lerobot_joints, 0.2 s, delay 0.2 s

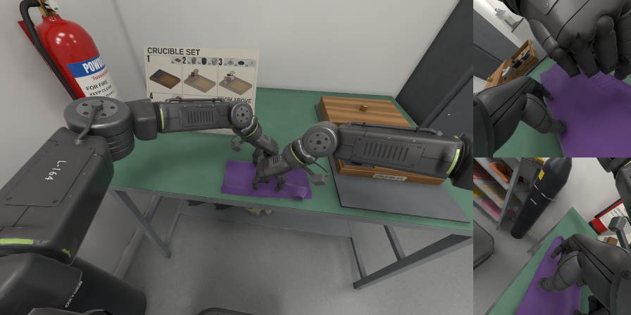R joints 95 37 -105 106 112 -45 -37, 448 -25 37, 0 0 -100, -7 100 0, 29, tips 12 11 105, 12 68 105, 5 36 63, -9 34 55, -17 33 50. L joints 92 21 -105 76 121 -47 -44, 553 -18 20, 0 1 -100, -7 100 1, 28, tips 13 -11 105, 12 -68 105, 5 -36 63, -8 -33 56, -18 -33 50. Torso joints 603. Base. Camera 134 12 474, 69 11 -72, 15 -99 0
{"right_j1.pos": 95.1, "right_j2.pos": 37.3, "right_j3.pos": -104.9, "right_j4.pos": 105.9, "right_j5.pos": 112.3, "right_j6.pos": -45.3, "right_j7.pos": -36.9, "right_grip.pos": 36, "right_thumb_x.pos": 12.4, "right_thumb_y.pos": 11.0, "right_thumb_z.pos": 104.6, "right_index_x.pos": 12.5, "right_index_y.pos": 68.0, "right_index_z.pos": 105.2, "right_middle_x.pos": 5.2, "right_middle_y.pos": 36.5, "right_middle_z.pos": 62.8, "right_ring_x.pos": -8.5, "right_ring_y.pos": 34.0, "right_ring_z.pos": 55.2, "right_little_x.pos": -17.5, "right_little_y.pos": 32.7, "right_little_z.pos": 50.0, "left_j1.pos": 91.9, "left_j2.pos": 20.8, "left_j3.pos": -105.2, "left_j4.pos": 76.1, "left_j5.pos": 120.6, "left_j6.pos": -46.7, "left_j7.pos": -43.9, "left_grip.pos": 35, "left_thumb_x.pos": 12.7, "left_thumb_y.pos": -11.3, "left_thumb_z.pos": 104.5, "left_index_x.pos": 12.2, "left_index_y.pos": -67.7, "left_index_z.pos": 105.3, "left_middle_x.pos": 5.2, "left_middle_y.pos": -36.3, "left_middle_z.pos": 62.7, "left_ring_x.pos": -8.4, "left_ring_y.pos": -33.4, "left_ring_z.pos": 55.9, "left_little_x.pos": -18.2, "left_little_y.pos": -32.8, "left_little_z.pos": 49.8, "t1.pos": 602.6, "forward.pos": 0.0, "left.pos": 0.0, "turn_left.pos": 0.0}

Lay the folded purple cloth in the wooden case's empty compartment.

{"right_j1.pos": 94.5, "right_j2.pos": 37.3, "right_j3.pos": -105.1, "right_j4.pos": 105.8, "right_j5.pos": 111.8, "right_j6.pos": -44.9, "right_j7.pos": -37.1, "right_grip.pos": 36, "right_thumb_x.pos": 12.5, "right_thumb_y.pos": 10.7, "right_thumb_z.pos": 104.6, "right_index_x.pos": 12.5, "right_index_y.pos": 68.0, "right_index_z.pos": 105.1, "right_middle_x.pos": 6.0, "right_middle_y.pos": 36.4, "right_middle_z.pos": 62.4, "right_ring_x.pos": -8.6, "right_ring_y.pos": 34.0, "right_ring_z.pos": 54.5, "right_little_x.pos": -17.1, "right_little_y.pos": 32.7, "right_little_z.pos": 50.2, "left_j1.pos": 90.8, "left_j2.pos": 20.4, "left_j3.pos": -105.0, "left_j4.pos": 74.9, "left_j5.pos": 120.4, "left_j6.pos": -46.6, "left_j7.pos": -44.8, "left_grip.pos": 35, "left_thumb_x.pos": 12.8, "left_thumb_y.pos": -11.2, "left_thumb_z.pos": 104.5, "left_index_x.pos": 12.1, "left_index_y.pos": -67.9, "left_index_z.pos": 105.3, "left_middle_x.pos": 5.2, "left_middle_y.pos": -36.4, "left_middle_z.pos": 62.9, "left_ring_x.pos": -8.4, "left_ring_y.pos": -33.4, "left_ring_z.pos": 56.0, "left_little_x.pos": -17.6, "left_little_y.pos": -32.6, "left_little_z.pos": 49.0, "t1.pos": 602.6, "forward.pos": 0.1, "left.pos": -0.1, "turn_left.pos": 0.0}
